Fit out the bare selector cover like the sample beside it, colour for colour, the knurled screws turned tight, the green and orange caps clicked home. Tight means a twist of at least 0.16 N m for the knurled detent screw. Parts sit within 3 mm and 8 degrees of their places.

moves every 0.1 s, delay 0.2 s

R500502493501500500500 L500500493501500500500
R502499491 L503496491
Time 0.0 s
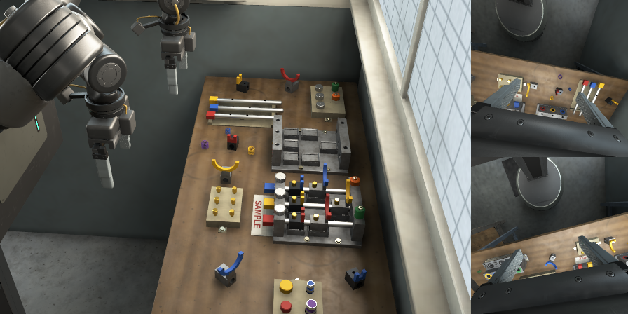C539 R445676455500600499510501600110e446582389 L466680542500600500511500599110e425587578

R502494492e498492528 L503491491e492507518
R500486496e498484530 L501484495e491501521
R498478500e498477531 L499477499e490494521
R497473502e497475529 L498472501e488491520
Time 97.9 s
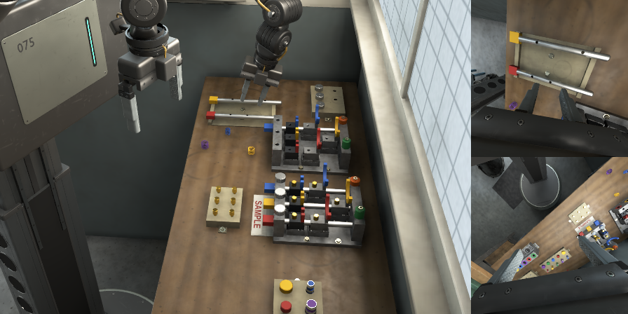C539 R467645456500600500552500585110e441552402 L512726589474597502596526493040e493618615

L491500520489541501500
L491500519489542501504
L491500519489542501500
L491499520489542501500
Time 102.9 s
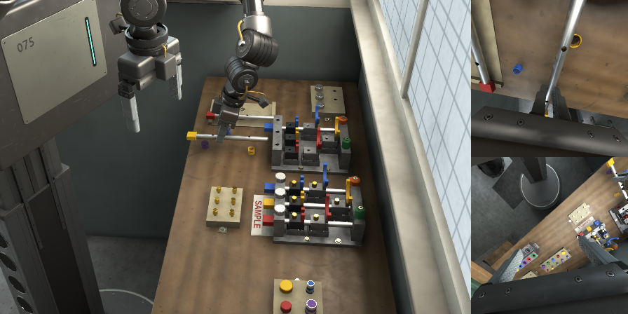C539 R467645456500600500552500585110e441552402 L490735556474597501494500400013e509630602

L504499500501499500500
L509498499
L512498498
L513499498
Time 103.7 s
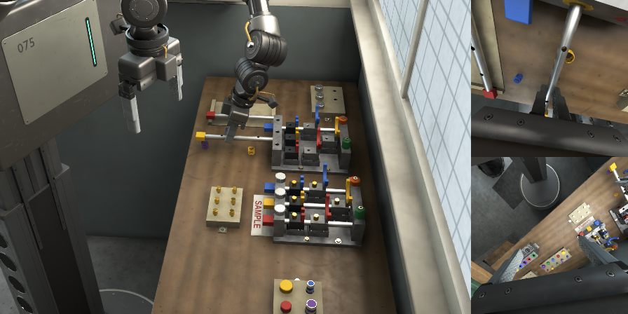C539 R467646456500600500552500585110e441552402 L498735556474596502495501400013e510630601

L527499497
L527499497
L527499497
L527499497
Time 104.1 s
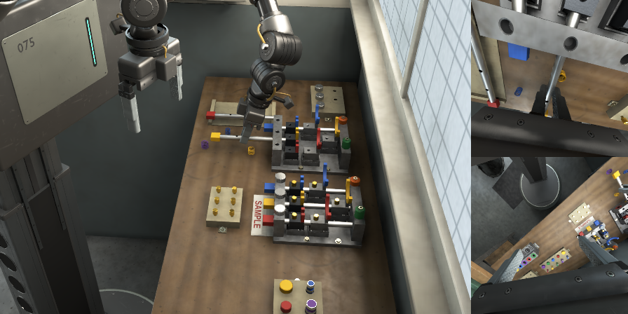C539 R467645456500600500552500585110e441552402 L508735555474596502495501400013e512630599

L526499497
L523499498
L515499499500500499500
hold
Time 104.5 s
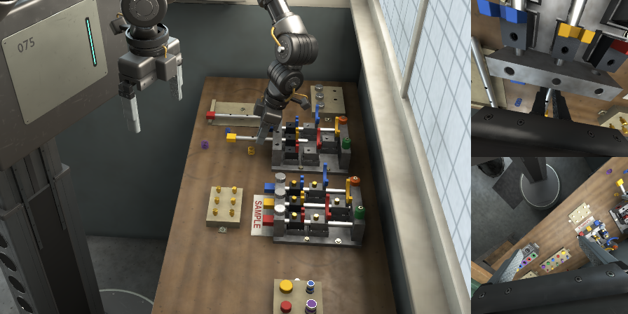C539 R467645456500600500552500585110e441552402 L519735554474596502495501400013e516630595

hold
hold
L499499499500500500520
hold
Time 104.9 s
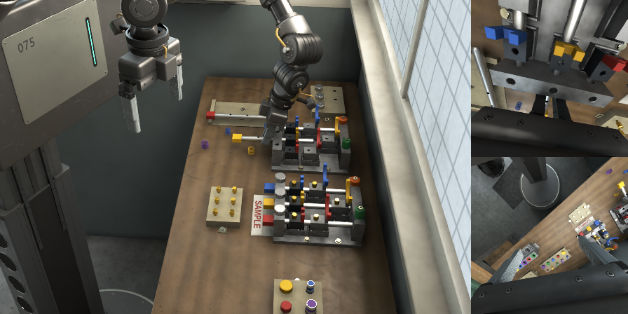C539 R467645456500600500552500585110e441552402 L522735554474597502495501400013e516630594

hold
hold
hold
hold
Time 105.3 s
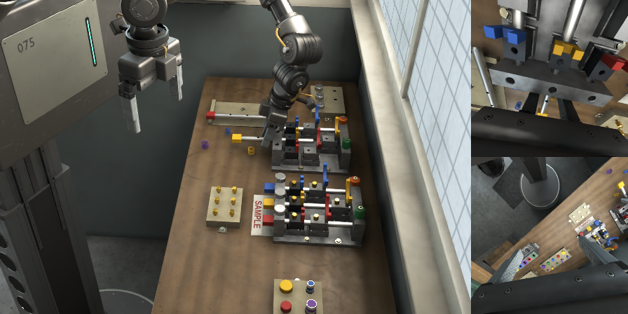C539 R467645456500600500552500585110e441552402 L522735554474597502495501400033e516630594

L493500501
L481500502
L467500503
L457499504
L456499504
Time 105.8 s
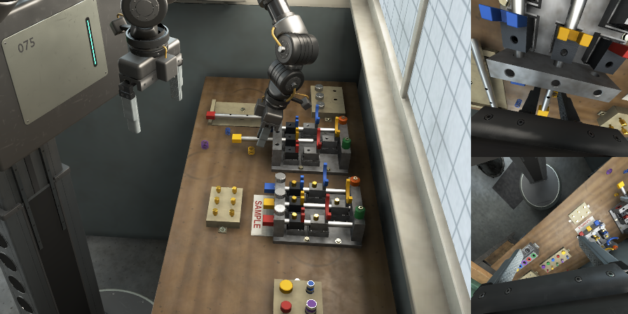C539 R467646456500600500552500585110e441552402 L517735554474597502495501400033e515630595

L463499503
L475500502
L488500501
hold
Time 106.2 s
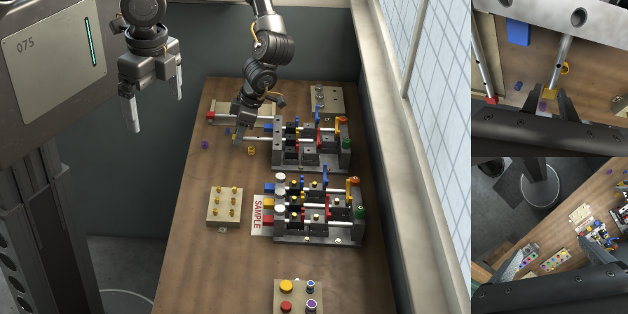C539 R466645456500600500552500585110e441552402 L502735555475597502495501400033e511630600

hold
L500500500500501501467
hold
L500500500500500500500
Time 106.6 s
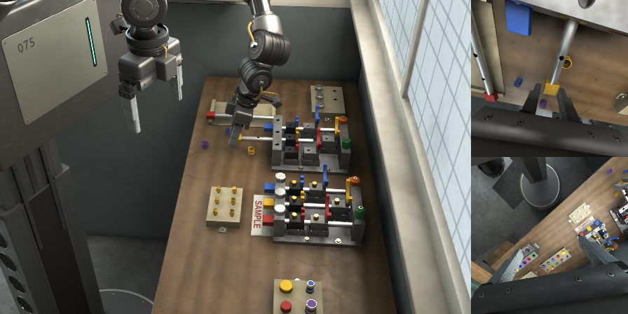C539 R467646456500600500552500585110e441552402 L500735556474597502495501400033e510630601

hold
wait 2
L501499500
L509499499
L518500498
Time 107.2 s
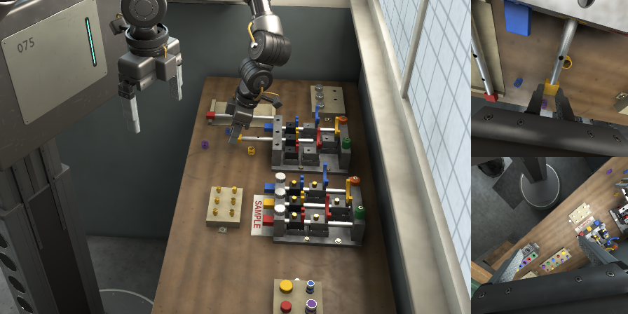C539 R467645456500600500552500585110e441552402 L499735556474596502494501400023e510630601

L525500497
L526500497
L526500497e508499491
L526500497e508498491
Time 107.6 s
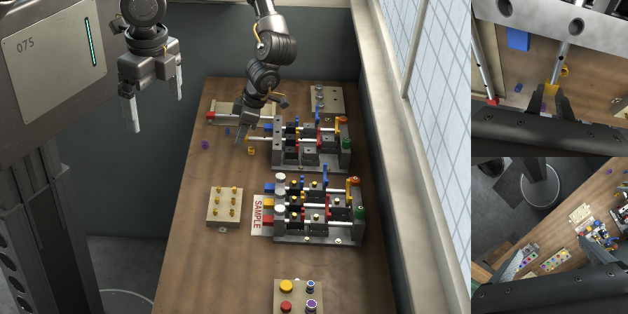C539 R466645456500600500552500585110e441552402 L505735555474596502494501400023e512630599

L525501498e507498492
L524501498
L519501499
L515501499
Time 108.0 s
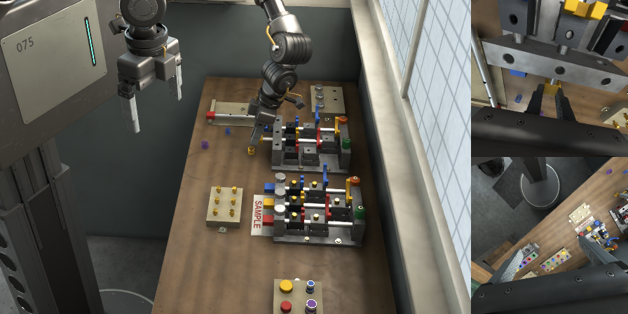C539 R466645456500600500552500585110e441552402 L515735554473596502494500400024e515630596

hold
hold
hold
hold
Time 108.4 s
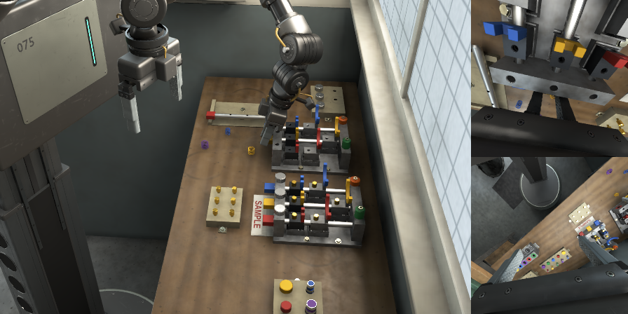C539 R467646456500600500552500585110e441552402 L521735554473596502494501400023e517630594

L502501499500500499510
hold
L502501499499500499511
L500501500
L499498501
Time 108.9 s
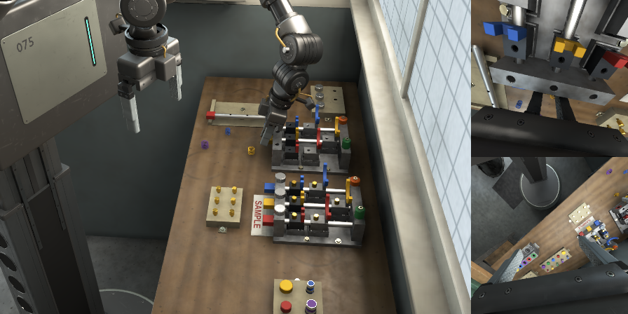C539 R466645456500600500552500585110e441552402 L521735554473596502494501400023e517630593

L498487502
L496476507501500500504
L487475522501500502500
L479482537500500504503
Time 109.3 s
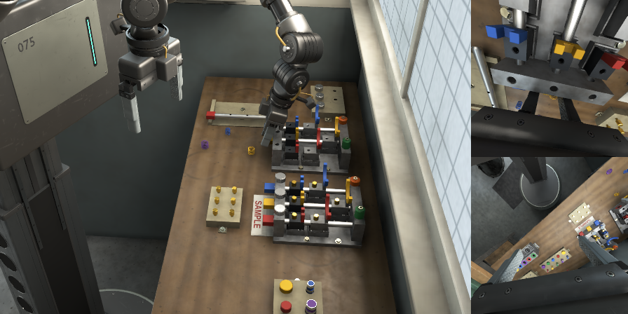C539 R467646456500600500552500585110e441552402 L522734554474596501494500400034e516629595

L474491548500499505500
L473496551500499505503
L472499551501500505500
L474500548501500505500
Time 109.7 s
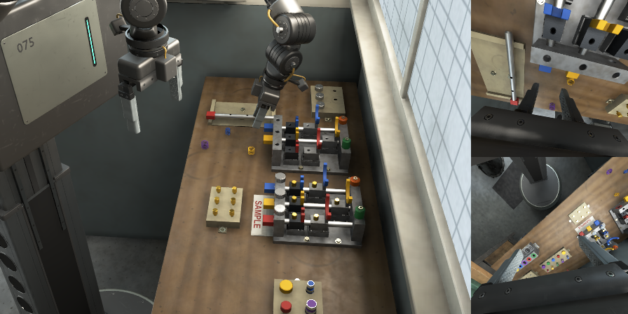C539 R467645456500600500552500585110e441552402 L514726567470595502495500400041e507624605

L479505538501500504500
L485510526500500503500
L493509513
hold
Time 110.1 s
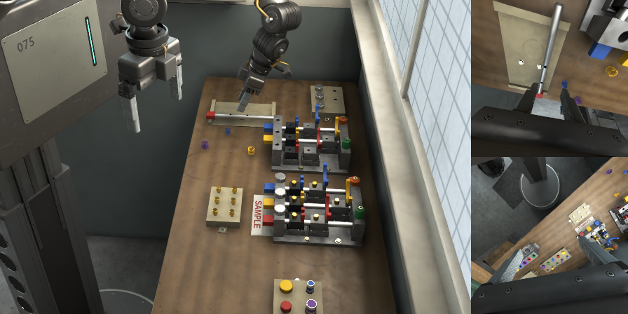C539 R467645456500600500552500585110e441552402 L505726584464593502495500400044e496620613

hold
hold
hold
L500509499501500500485
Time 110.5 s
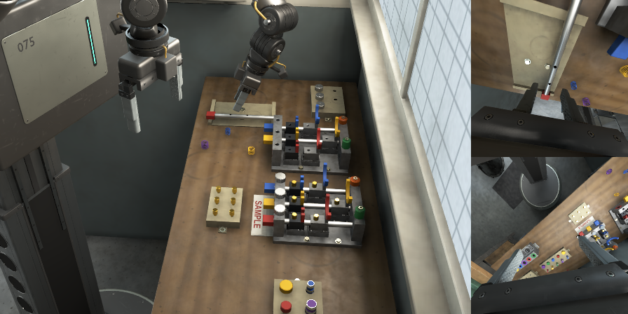C539 R467645456500600500552500585110e441552402 L502729589463593502495500400044e495620614

L501519499501501500483
L501524499
L500522500
L500517500
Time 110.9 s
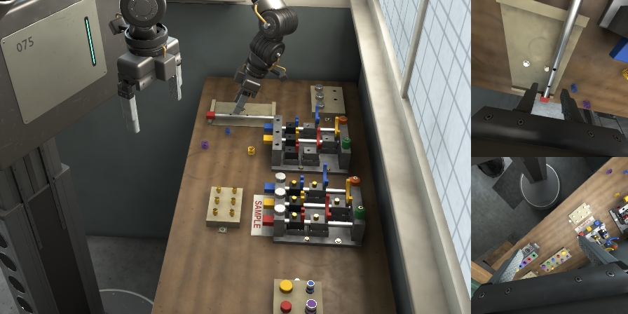C539 R466645456500600500552500585110e441552402 L502732589463593503494501400039e498622612

L499511500
L499505500
hold
hold
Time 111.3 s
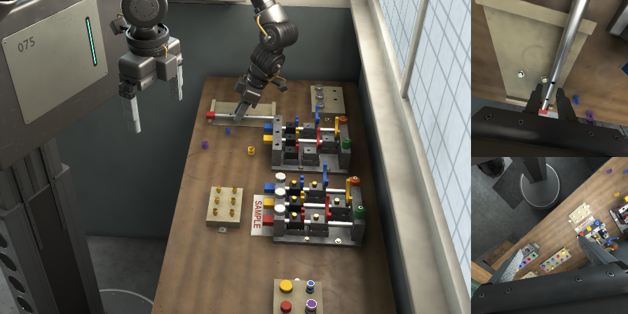C539 R467646456500600500552500585110e441552402 L502740589462593503494501400027e501625609

L500500499500500500472
hold
hold
hold
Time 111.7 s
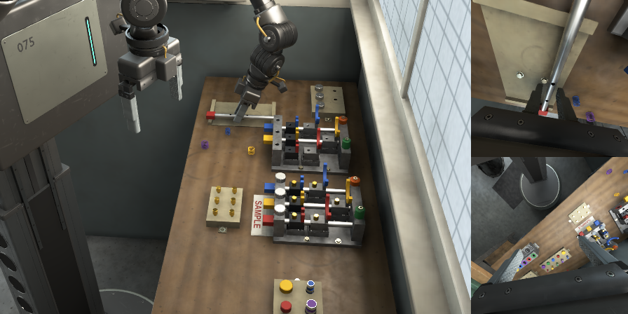C539 R467645456500600500552500585110e441552402 L502740589463593503494501400027e501625609

L499497500
L494487500
L486476500
L470471499
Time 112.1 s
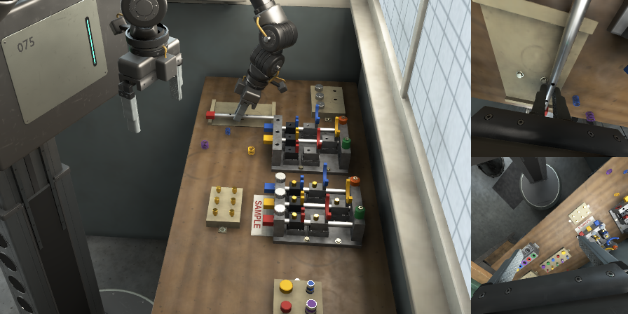C539 R467646456500600500552500585110e441552402 L502740589462593503494501400013e501625609

L457471496
L457475481e480490512
L469481464e498501500
L488490449
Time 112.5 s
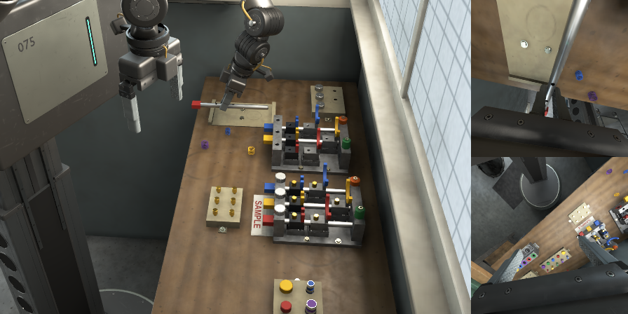C539 R467646456500600500552500585110e441552402 L492730588463593503494501400013e493619616

L502496441
L508500439
L509501439
L507504442e542520455
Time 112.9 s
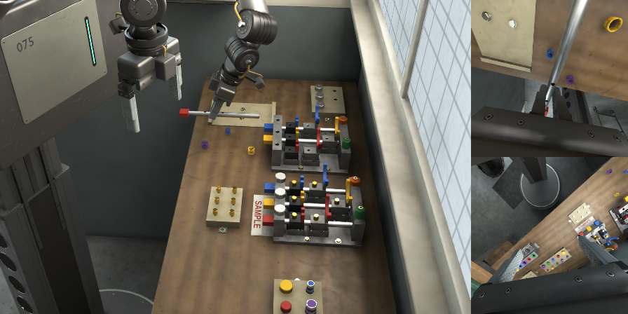C539 R467645456500600500552500585110e441552402 L485725567463593503494501400013e498622612

L506509445e539518453
L505519463
L503526482
L501520496
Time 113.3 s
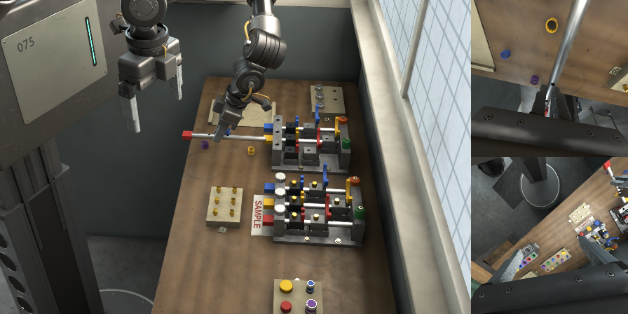C539 R467645456500600500552500585110e441552402 L489728544462593503494501400013e516630595

hold
L499500501
hold
hold
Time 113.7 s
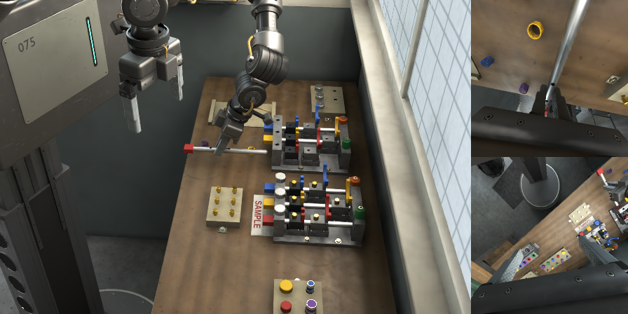C539 R467646456500600500552500585110e441552402 L490735542462593503494501400013e519635589

hold
hold
hold
hold
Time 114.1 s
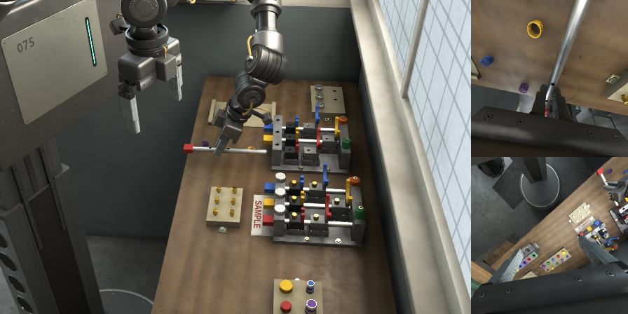C539 R467646456500600500552500585110e441552402 L490735542463593503494501400013e519635589

hold
hold
hold
hold
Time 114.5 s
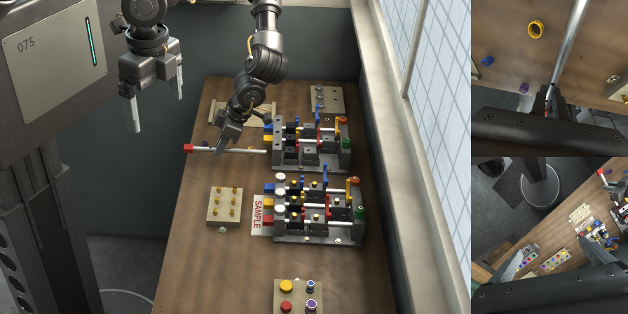C539 R467645456500600500552500585110e441552402 L490735542463593503494501400013e519635589

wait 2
L505498499499500500500
L510498499
L512498499
L512499499
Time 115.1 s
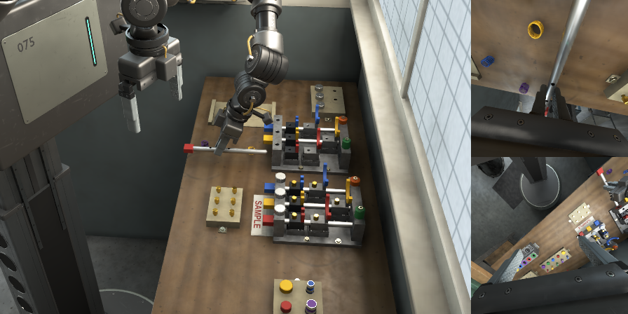C539 R467645456500600500552500585110e441552402 L490735542462593503494501400013e519635589

L515499498
L519499497
L523499497
L525499497
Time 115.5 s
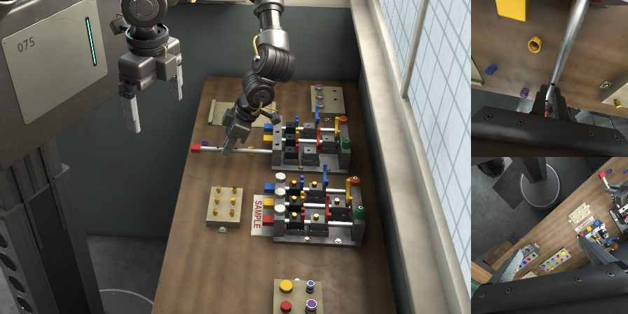C539 R467645456500600500552500585110e441552402 L496735542462593502494500400013e520634589

L527499497
L527499497
L526499497
L526499498
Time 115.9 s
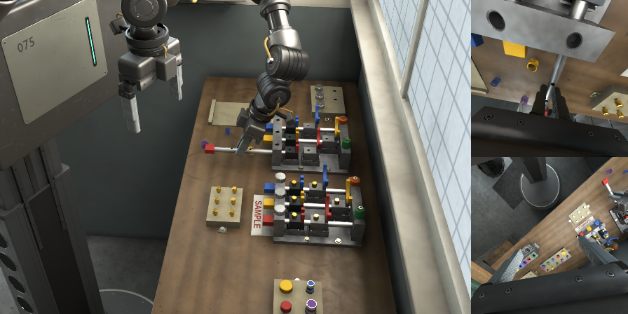C539 R467645456500600500552500585110e441552402 L504735541462593502494500400013e521634586

L525499498
L522499498
L514499498
hold
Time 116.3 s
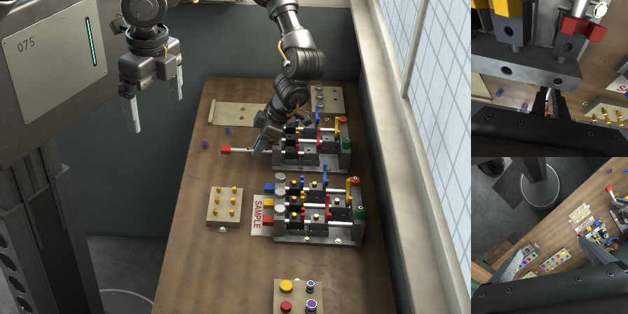C539 R467645456500600500552500585110e441552402 L515735541462593502494500400013e523633583

hold
hold
L500499500500499500520
hold
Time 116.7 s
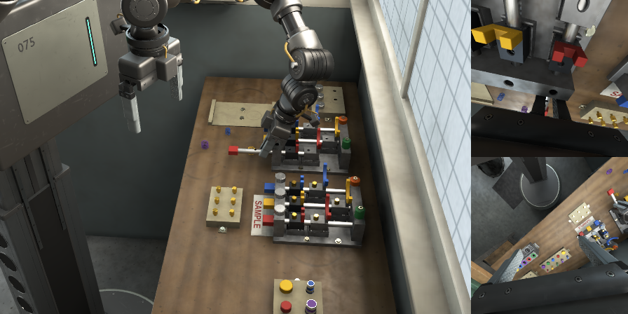C539 R467646456500600500552500585110e441552402 L520735540462593502494500400013e524634581

hold
hold
L497500500
L486500501e499497503
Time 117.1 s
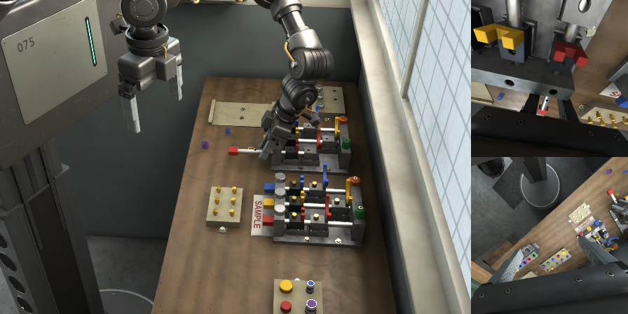C539 R467645456500600500552500585110e441552402 L520735540462593502495500400033e524633582

L472500502
L459499504
L452499505
L456499505
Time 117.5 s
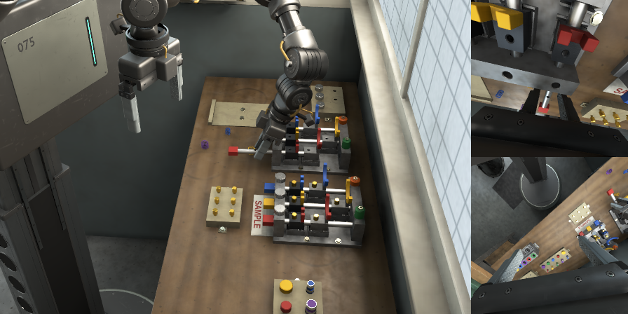C539 R467646456500600500552500585110e441552402 L515735540462593502495500400033e524633583

L466499503
L481500501
L492500500
hold
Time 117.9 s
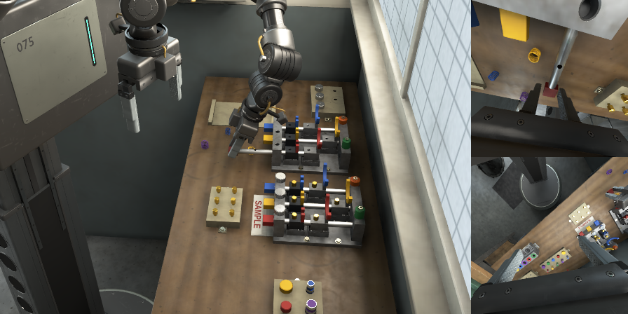C539 R466645456500600500552500585110e441552402 L498735542463593502495500400033e520634588

L500500500500501500500
L500500500500501500467
hold
hold
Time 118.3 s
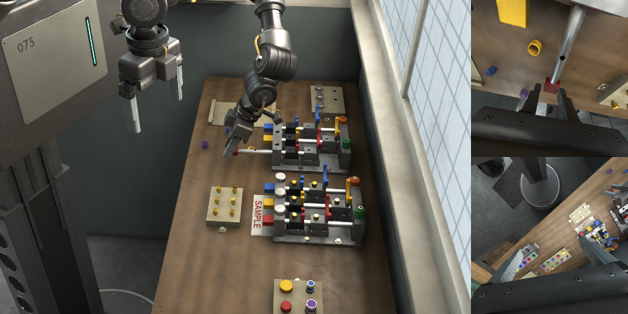C539 R467646456500600500552500585110e441552402 L496735542462593502495500400033e520634589

hold
hold
hold
L505500499
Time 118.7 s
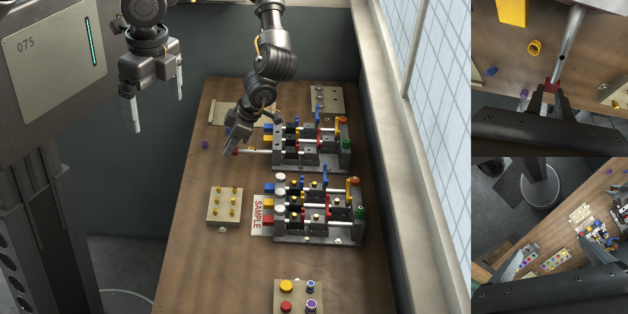C539 R467645456500600500552500585110e441552402 L496735542462593502494500400023e520634589

L515500499
L524500498
L529500497
L529500497
L528500497
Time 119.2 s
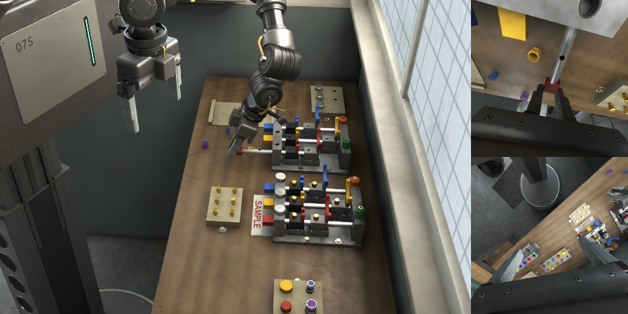C539 R466645456501600500552500585110e441552402 L499735542462592502494500400024e520634588

L527501497
L526501497
L523501498
L519501498
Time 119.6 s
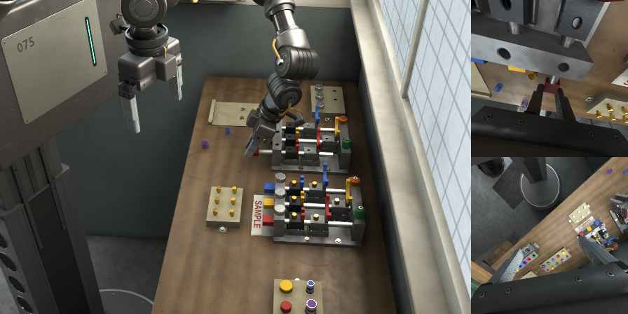C539 R467645456500600500552500585110e441552402 L511735541462592502494500400024e523633584

L512501499
hold
L501501500
hold
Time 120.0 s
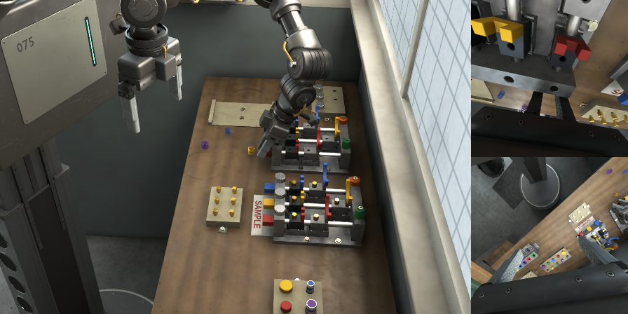C539 R467646456500600500552500585110e441552402 L519735540462592502494500400023e524633582

hold
L501501500499500499510
hold
L500501500500500499507
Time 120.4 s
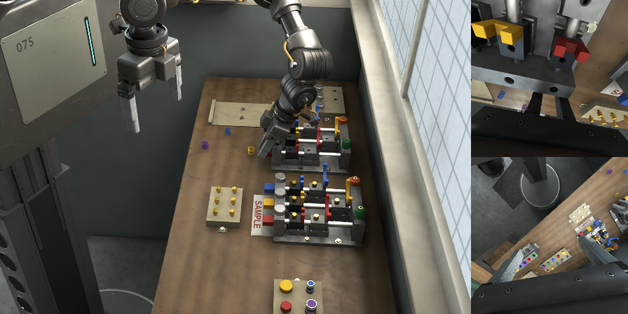C539 R466645456500600500552500585110e441552402 L519735540462592502494500400023e524633582

hold
L499498499
L498488498e500491503
L496478495499503499500
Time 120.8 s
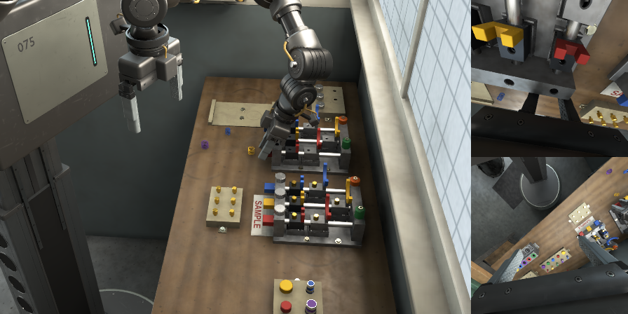C539 R467646456500600500552500585110e441552402 L519735540463593502494500400034e524633582

L487476485497510497500
L477481473496517494496
L469490464495522493500
L467496460495525492494
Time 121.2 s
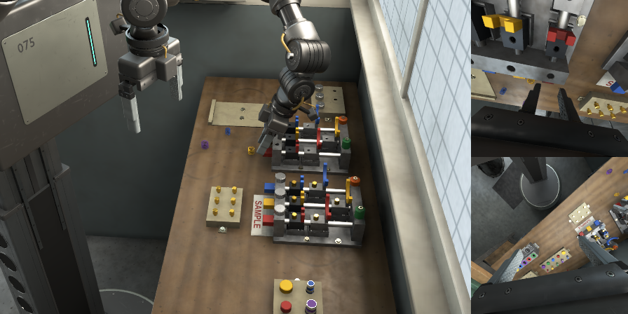C539 R467645456500600500552500585110e441552402 L518728538465594502489498401034e524630583

L467500459496526493500
L468501459496526493500e518511444
L467501460497526493500e519504430
L468501462498524493500e516500421
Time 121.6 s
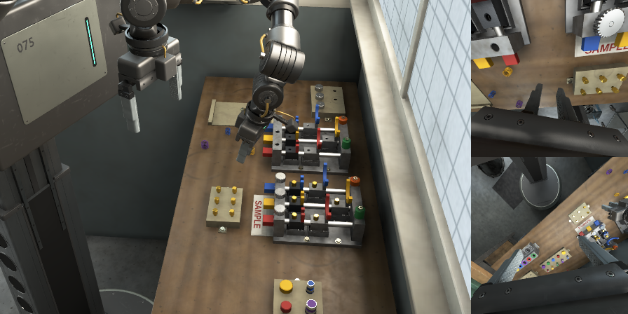C539 R467645456500600500552500585110e441552402 L507726524475597506461495408028e530633571

L475505470499519494500e509504432
L483510480500513497497
L492509491500507499500
hold
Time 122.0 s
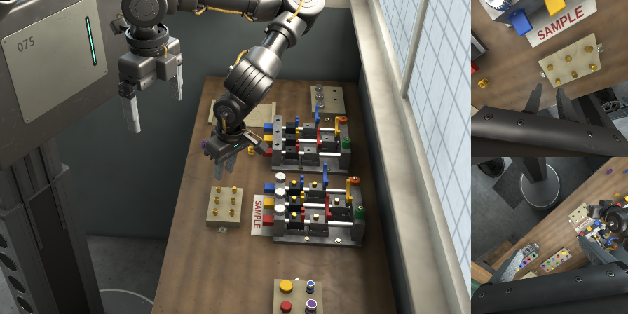C539 R467646456500600500552500585110e441552402 L494727507489599509429499429028e537634543

L500501501
hold
hold
hold
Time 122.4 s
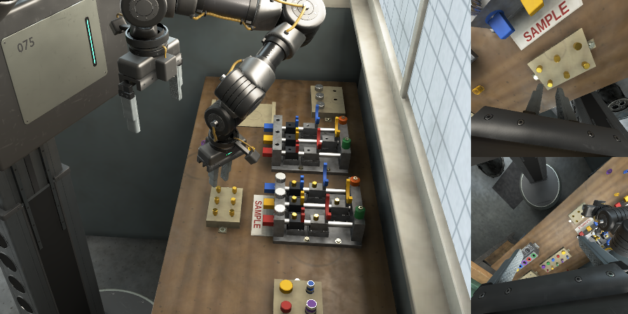C539 R467645456500600500552500585110e441552402 L492729505491599510425500434025e536637537

hold
hold
hold
hold
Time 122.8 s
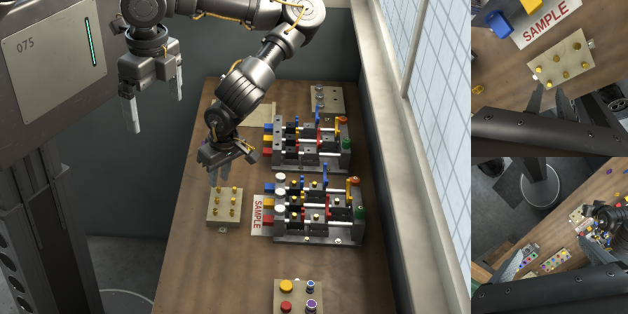C539 R467645456500600500552500585110e441552402 L492729505490599510425500434025e536637537

L500509500
L500518500
L500519501501500499500
L500513501
